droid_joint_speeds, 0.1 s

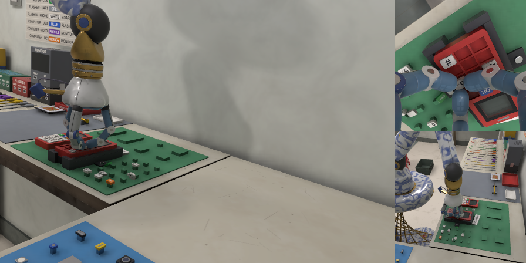R joints -20 33 -57 124 39 44 -86, 388 -168 889, -1 0 -100, 91 41 -1, 9, tips 0 -13 133, 11 6 133, -11 6 133. Torso joints 520. Base. Camera -83 -678 1122, 86 45 -24, 49 -86 13

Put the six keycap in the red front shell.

[0.06, 0.04, 0.07, 0.00, 0.05, -0.04, -0.04, 1.00, 0.000, 0.000, 0.000, 0.000, 0.000, 0.000, 0.000, 0.000, 0.000, 0.000, 0.000, 0.000, 0.00]
